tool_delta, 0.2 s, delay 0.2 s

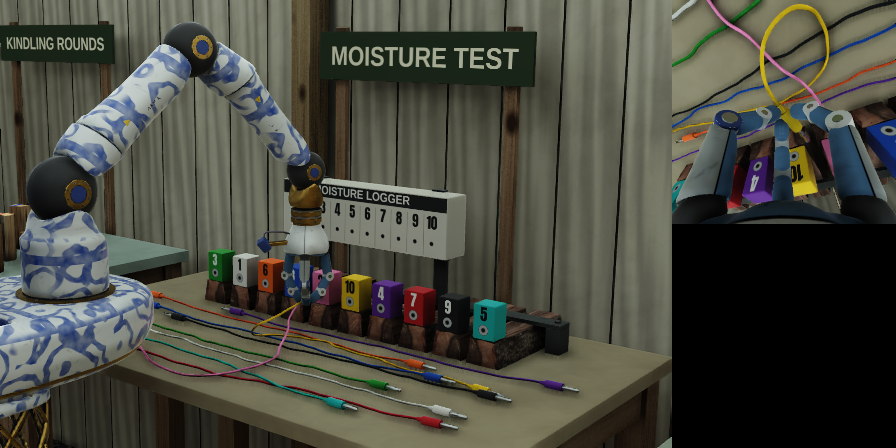R -53 491 1889, 1 100 1, 6 -1 100, 10, tips 0 -13 144, 14 9 145, -10 3 143. Base. Camera 1364, 0 18 98, 100 -1 0

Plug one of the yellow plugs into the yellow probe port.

R459502517500500518490t500504498i489493494m507500497 B500500500
